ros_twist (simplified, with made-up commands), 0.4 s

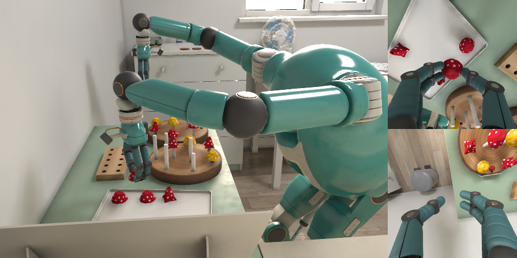R 506 -526 203, -1 0 -100, 29 96 0, 28, tips 0 -23 146, 12 22 146, -12 22 146. L 623 81 97, 0 1 -100, 33 -94 -1, 31, tips 0 24 146, 12 -23 147, -12 -24 147. Base. Camera 677 874 528, -24 -90 -37, -96 27 -1

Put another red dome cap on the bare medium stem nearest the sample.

right_twist: {linear: {x: 0.000, y: 0.000, z: 0.000}, angular: {x: 0.00, y: 0.00, z: 0.00}}
right_gripper: {position: 0.028}
right_thumb: {thumb_x: 0.000, thumb_y: 0.000, thumb_z: 0.000}
right_index: {index_x: 0.000, index_y: 0.000, index_z: 0.000}
right_middle: {middle_x: 0.000, middle_y: 0.000, middle_z: 0.000}
left_twist: {linear: {x: -0.138, y: -0.235, z: 0.095}, angular: {x: 0.00, y: 0.00, z: 0.00}}
left_gripper: {position: 0.016}
left_thumb: {thumb_x: 0.000, thumb_y: 0.000, thumb_z: 0.000}
left_index: {index_x: 0.000, index_y: 0.000, index_z: 0.000}
left_middle: {middle_x: 0.000, middle_y: 0.003, middle_z: -0.002}
cmd_vel: {linear: {x: 0.000, y: 0.000}, angular: {z: 0.000}}
